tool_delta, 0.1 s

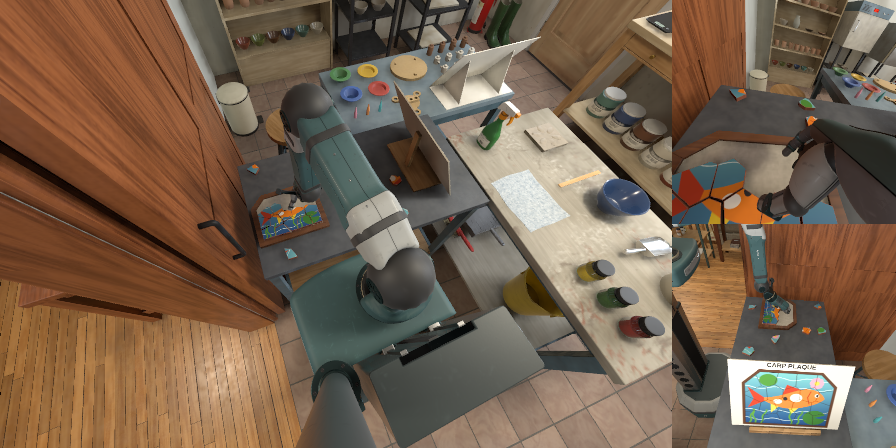R -175 902 543, -42 90 -12, 8 17 98, 41, tips 15 8 124, 15 86 125, 6 43 74. Base. Camera 966, 0 90 43, 100 0 0

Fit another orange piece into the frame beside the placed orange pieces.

R457518477497492499501t500500500i500500500m500500500 B500500500
